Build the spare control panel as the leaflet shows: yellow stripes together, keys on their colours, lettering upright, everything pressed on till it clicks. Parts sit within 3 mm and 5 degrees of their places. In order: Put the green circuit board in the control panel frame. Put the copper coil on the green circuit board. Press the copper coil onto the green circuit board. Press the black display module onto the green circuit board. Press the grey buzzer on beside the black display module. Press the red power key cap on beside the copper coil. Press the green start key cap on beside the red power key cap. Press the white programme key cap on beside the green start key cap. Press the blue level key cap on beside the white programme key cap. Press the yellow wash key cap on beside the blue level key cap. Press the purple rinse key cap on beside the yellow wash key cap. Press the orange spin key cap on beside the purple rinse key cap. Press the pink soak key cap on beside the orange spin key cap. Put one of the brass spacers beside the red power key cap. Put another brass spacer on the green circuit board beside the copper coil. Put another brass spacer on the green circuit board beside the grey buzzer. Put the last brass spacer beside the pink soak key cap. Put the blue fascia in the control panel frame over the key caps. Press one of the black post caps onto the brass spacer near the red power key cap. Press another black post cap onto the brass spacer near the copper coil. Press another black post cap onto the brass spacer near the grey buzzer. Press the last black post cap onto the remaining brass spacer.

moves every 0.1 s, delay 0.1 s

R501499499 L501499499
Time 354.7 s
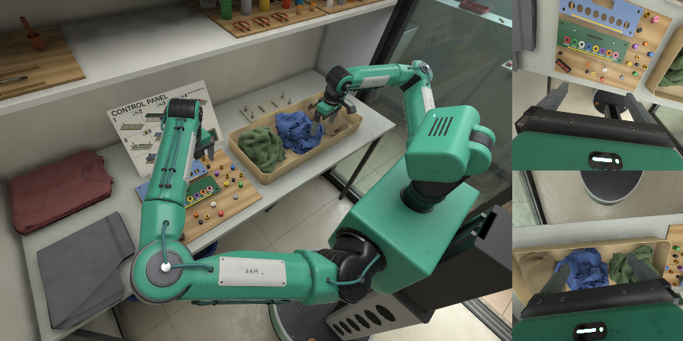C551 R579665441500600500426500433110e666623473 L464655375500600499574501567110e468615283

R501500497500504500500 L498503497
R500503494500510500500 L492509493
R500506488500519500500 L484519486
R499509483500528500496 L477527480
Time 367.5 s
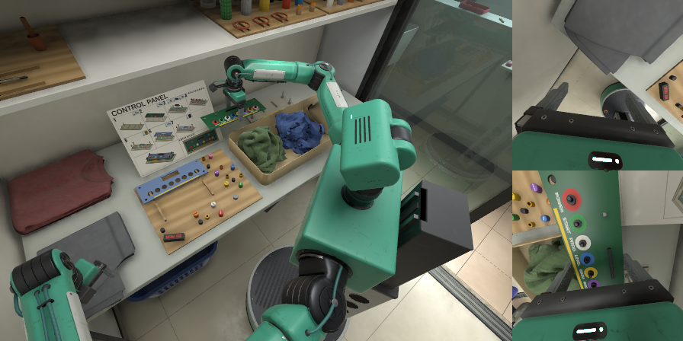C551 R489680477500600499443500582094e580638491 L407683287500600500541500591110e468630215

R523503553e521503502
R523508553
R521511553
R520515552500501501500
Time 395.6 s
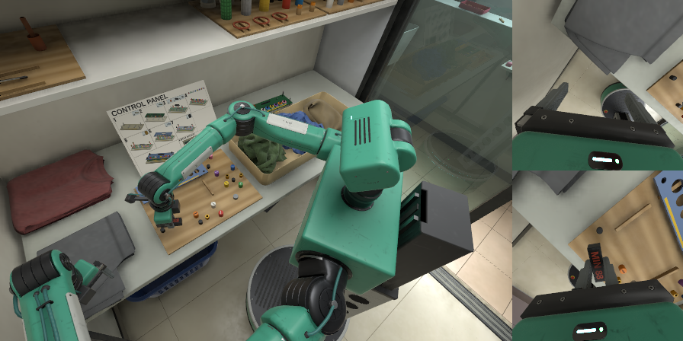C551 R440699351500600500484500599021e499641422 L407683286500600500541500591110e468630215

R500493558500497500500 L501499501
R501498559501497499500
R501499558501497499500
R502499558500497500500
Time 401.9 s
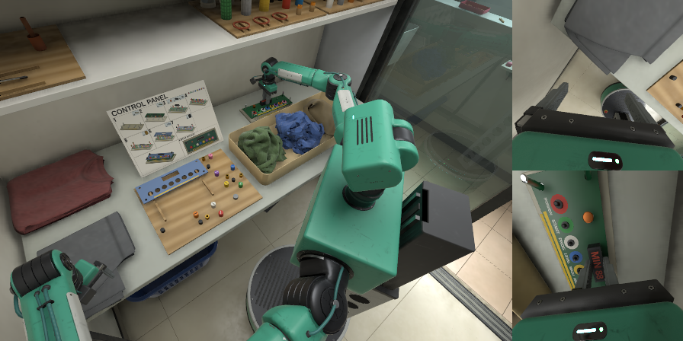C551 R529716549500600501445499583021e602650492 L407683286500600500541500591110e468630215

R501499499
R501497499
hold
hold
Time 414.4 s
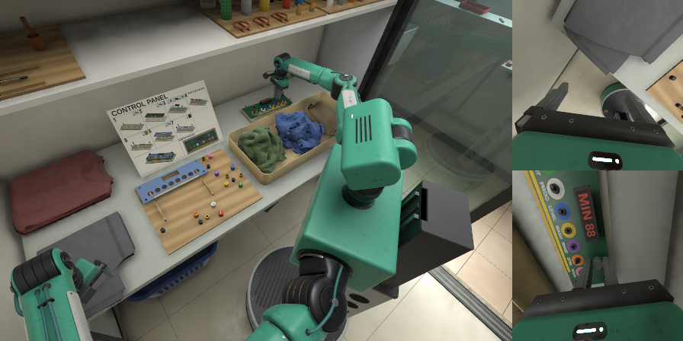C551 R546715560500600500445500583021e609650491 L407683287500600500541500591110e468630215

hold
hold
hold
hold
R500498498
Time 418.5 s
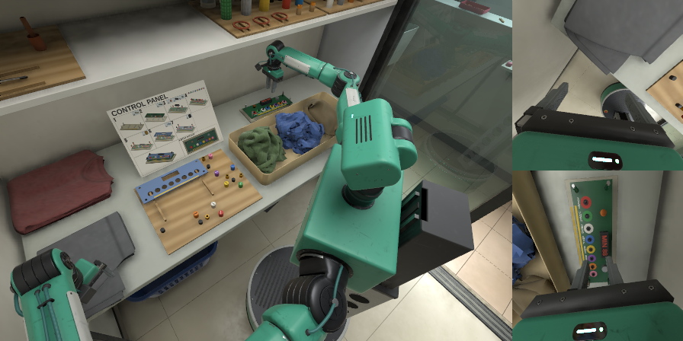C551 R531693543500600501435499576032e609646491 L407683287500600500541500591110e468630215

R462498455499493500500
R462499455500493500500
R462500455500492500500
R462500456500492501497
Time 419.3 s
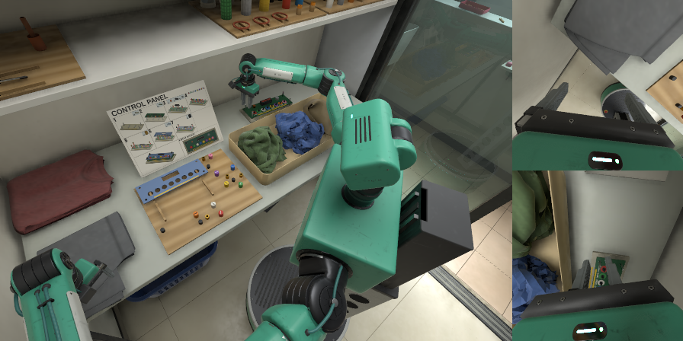C551 R500693507500600500420500561029e592644492 L407683287500600500541500591110e468630215

R466500453500492500500 Le499501502
R467498453500493501500e463497495
R469498451499493501500
R471500450499493500500
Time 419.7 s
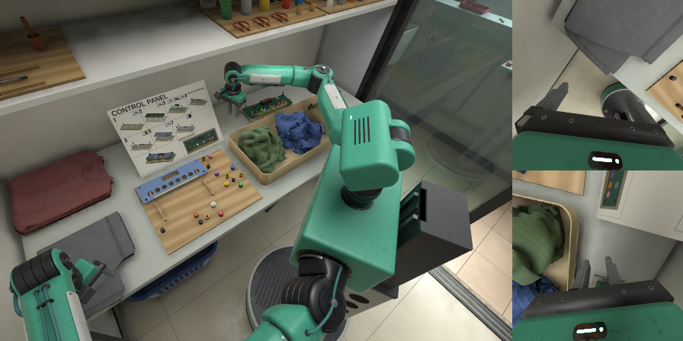C551 R486693489501600501415500553029e578642491 L407683287500600500541500591110e468630215

R472498449500492500500
R475500447500492500500
R479500446500493501500
R483500445500493501500
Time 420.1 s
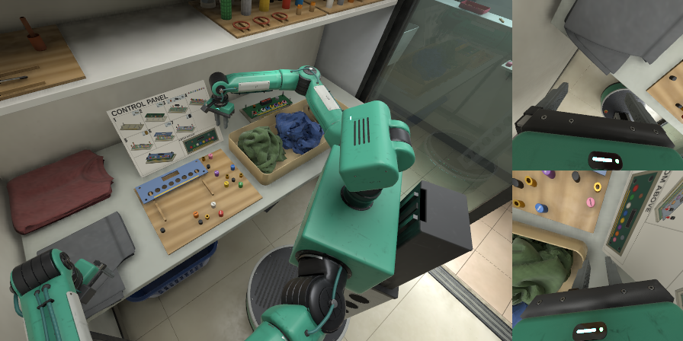C551 R474693468501600500410500543029e564642487 L407683287500600500541500591110e468631215

R487501444499493501500e470496488
R491502443499492500500e470498487
R495504443500493500500e472500487
R499506443500493500500e471503485
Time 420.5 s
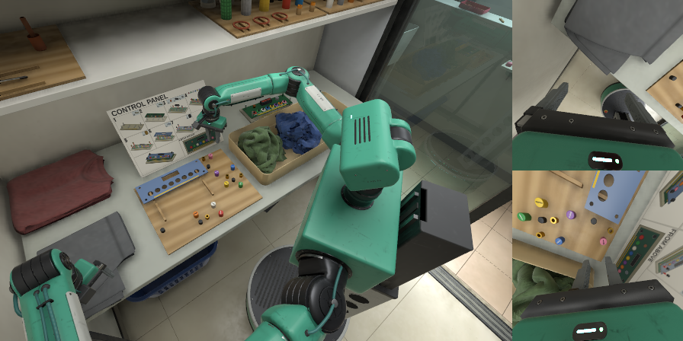C551 R467694442500600500405500532029e551641482 L407683287500600500541500591110e468630215

R503507443500493500500e473501485
R507508443499492500500
R510509444499492500500
R513510445499493500500
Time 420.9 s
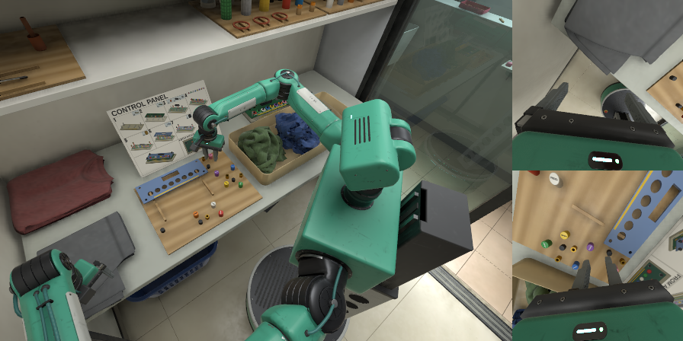C551 R467697418500600500402500522029e540641476 L407683286500600500541500591110e468630215

R514510445500493500500
R515510445500492500500
R516511445499492500500
R516512446499493500500
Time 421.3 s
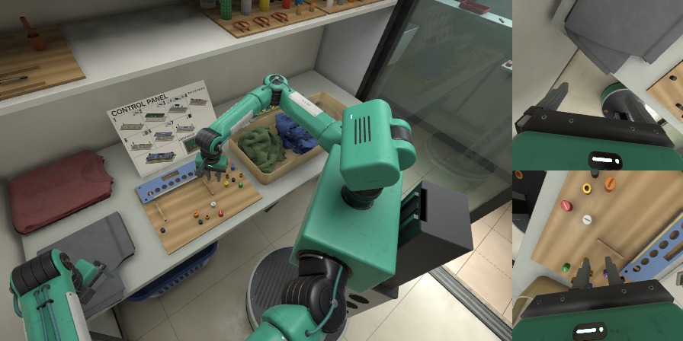C551 R472702395500600501401500511029e529643468 L407684286500600500541500591110e468630215

R516514449500493501500
R514516453500493501500e474506472
R510518467499495500500
R507518481499496500500
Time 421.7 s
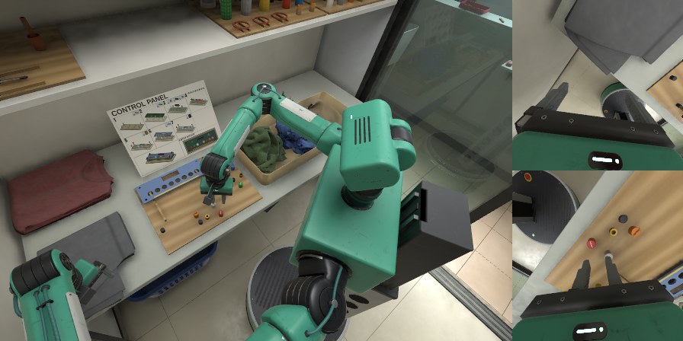C551 R478708373500600501400500501029e518646457 L407684286500600500541500591110e468630215

R504512493
hold
hold
hold
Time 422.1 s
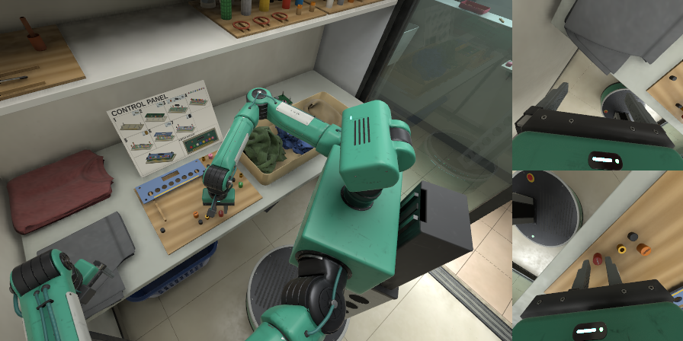C551 R480713368500600500400500497029e515649454 L407683287500600500541500591110e468630215

hold
hold
R501500502
hold
R502500502
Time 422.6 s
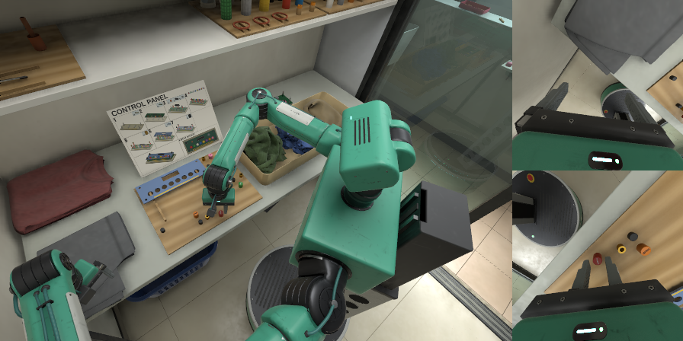C551 R480713368500600500400500497029e515649454 L407684286500600500541500591110e468630215

hold
hold
hold
R501504501
R501510501
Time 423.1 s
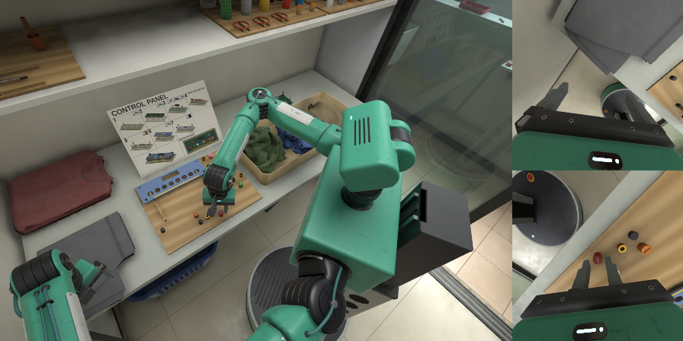C551 R480714369500600500400500497029e516649454 L407684286500600500541500591110e468630215

R501513501
R501513500
R502510500
R502506501
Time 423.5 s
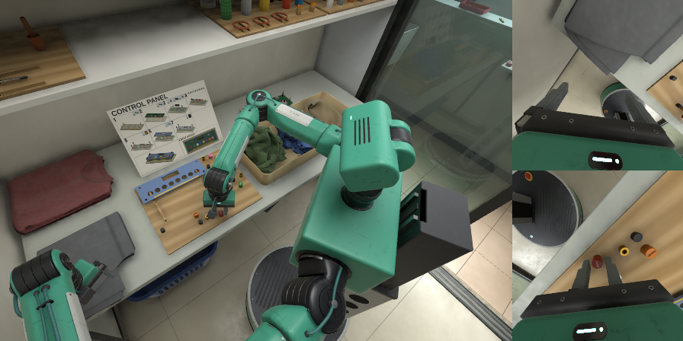C551 R480719369500600500400500497029e516652454 L407684286500600500541500591110e468630215

hold
hold
R501499500500500500471
hold
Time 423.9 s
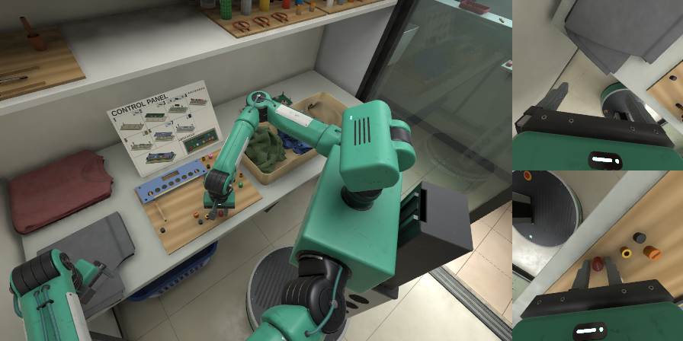C551 R480720369500600500400500497029e516653454 L407684286500600500541500591110e468630215

hold
hold
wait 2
R501487500
R501473502
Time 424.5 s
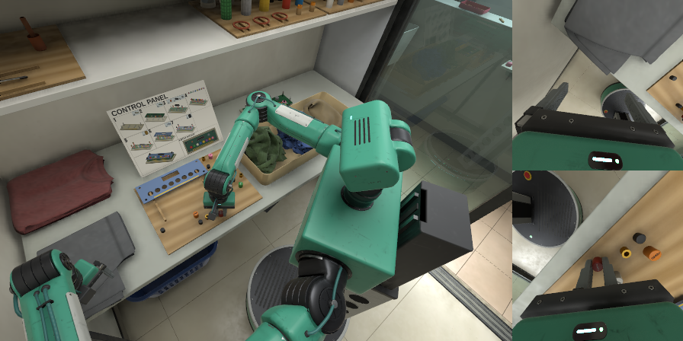C551 R480720369500600500400500497019e516653454 L407684286500600500541500591110e468630215

R499463513500503500500
R497461526500507500500
R495469542500510500500
R494480552500510500500
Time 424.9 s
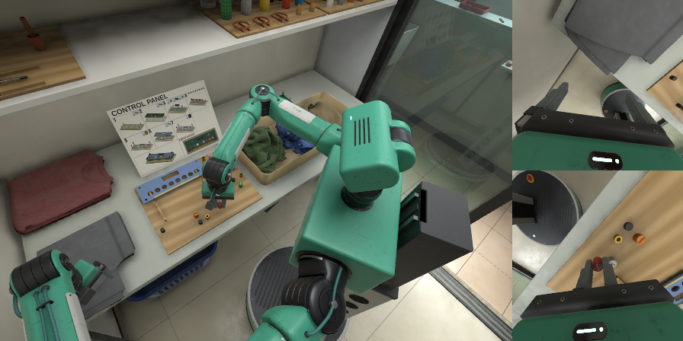C551 R479707374500600500400500502019e519646458 L407684286500600500541500591110e468630215

R493489557500510499500
R492492558500510500500
R492493558501510500500e531496524
R492493558501510500500e529494520
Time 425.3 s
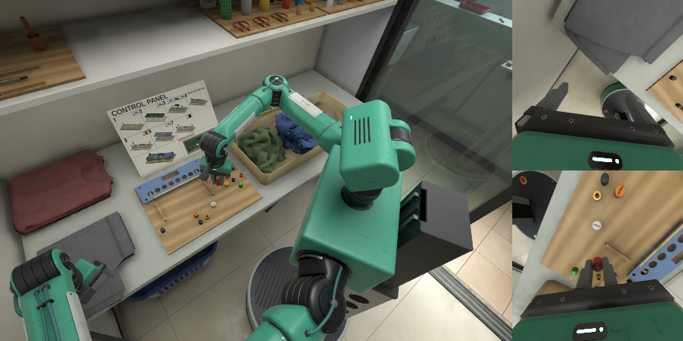C551 R476701396500600499401500516019e532644471 L407683287500600500541500591110e468630215

R493493558501510500500
R493493558500510500500
R494493558500510500500
R495494558500510500500
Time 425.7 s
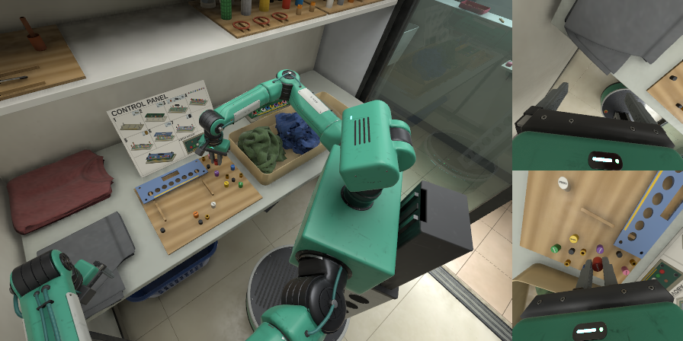C551 R472698420500600500405500531019e545642479 L407684286500600500541500591110e468630215

R497494559501510500500
R498495559501510501500
R501496558501510501500e519498508
R503496558500510500500
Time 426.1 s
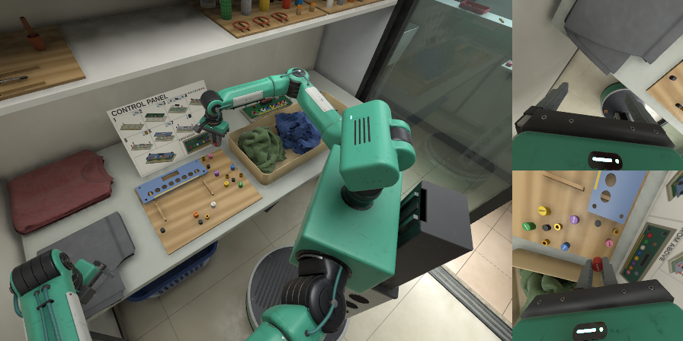C551 R470696445500600500410500544019e555643484 L407683287500600500541500591110e468630215

R506496558500510500500
R511499558501510500500
R516499557501510500500
R521499555500510500500
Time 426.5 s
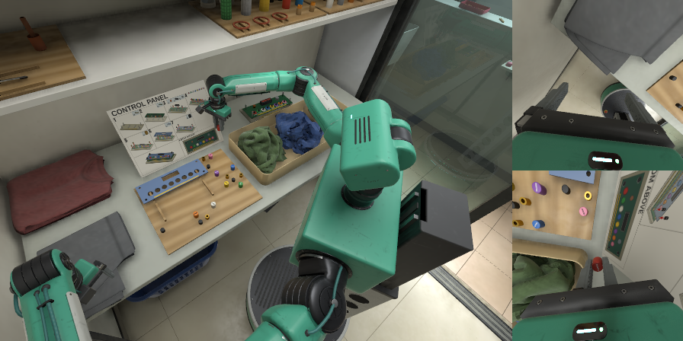C551 R472695469500600500418500557019e564643487 L407684287500600500541500591110e468630215

R526499552500510500500
R530499550501510500500e527501506
R534499548501510500500e530498505
R537499546501510500500
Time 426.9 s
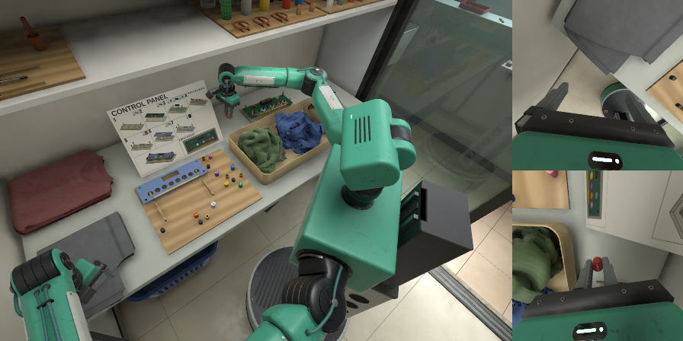C551 R481695492500600500427500568019e575644490 L407683287500600500541500591110e468630215

R540499543500510500500
R541498542500510500500
R542501542500510500500
R540504540500510500500
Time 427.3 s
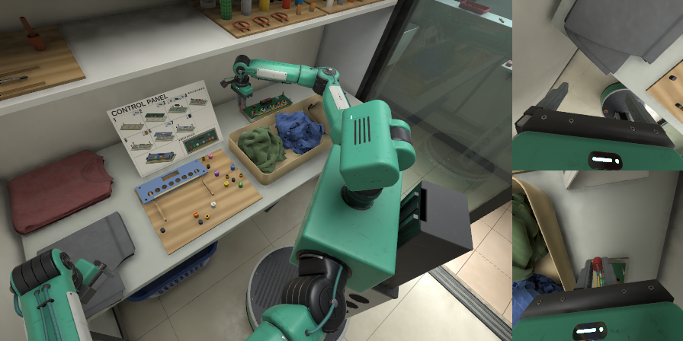C551 R497695510500600500437500578019e589644492 L407683287500600500541500591110e468630215

R534518533501509500500
R526531524501509500500
R515534513500507500500
R506526505500505500500
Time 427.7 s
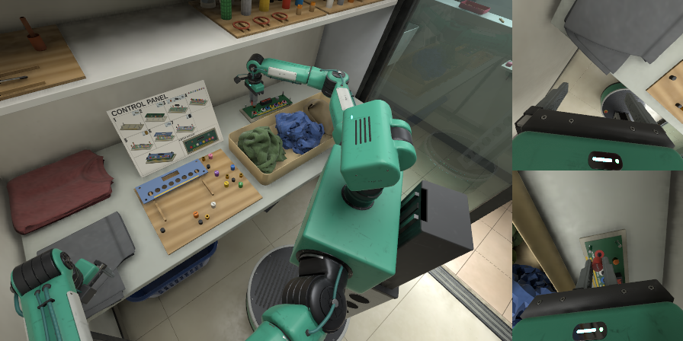C551 R511703525500600500449500586019e599647492 L407683287500600500541500591110e468630215

R501514500
hold
hold
hold
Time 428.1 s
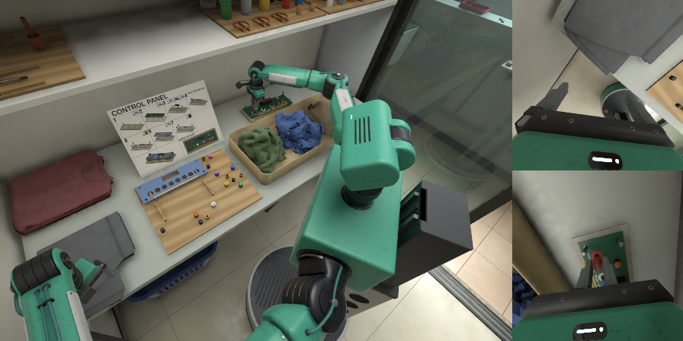C551 R513710527500600500453500588019e600649492 L407683287500600500541500591110e468630215

hold
hold
hold
R500498498
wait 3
